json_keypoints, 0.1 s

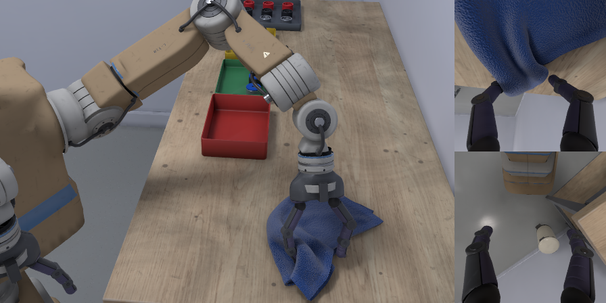R 283 22 968, 0 0 -100, 0 100 0, 126, tips 0 -74 146, 0 74 147. L 458 470 937, 35 -20 -92, 48 88 0, 62, tips 0 40 147, 0 -39 147. Camera 851 -51 1603, -63 51 -58, 63 78 0
{"right": {"points": [283.3, 22.4, 1087.5, 283.1, -51.0, 967.7, 283.0, 95.1, 967.3], "thumb": [0.0, -74.4, 146.1], "index": [0.0, 73.6, 146.7]}, "left": {"points": [416.5, 494.0, 1046.7, 478.2, 506.4, 936.6, 438.7, 434.5, 936.8], "thumb": [0.0, 40.0, 146.8], "index": [0.0, -38.6, 147.0]}}

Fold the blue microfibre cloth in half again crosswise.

{"right": {"points": [283.1, 22.1, 1087.6, 282.9, -51.1, 967.7, 282.9, 95.0, 967.5]}, "left": {"points": [415.8, 494.2, 1056.8, 480.7, 512.3, 946.7, 434.7, 428.9, 947.0], "thumb": [0.0, 46.4, 146.1], "index": [0.0, -45.5, 146.8]}}
